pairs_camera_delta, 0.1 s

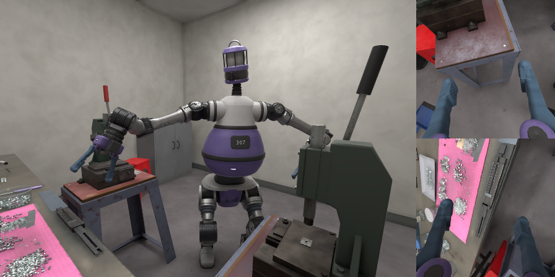R -377 116 610, -35 89 -30, 51 44 74, 100. L 445 181 834, -46 77 -43, -78 -13 61, 100. Camera 1107, 1 -99 -16

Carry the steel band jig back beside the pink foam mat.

R: position x=+1 y=-3 z=+1 | L: position x=+0 y=+0 z=+0
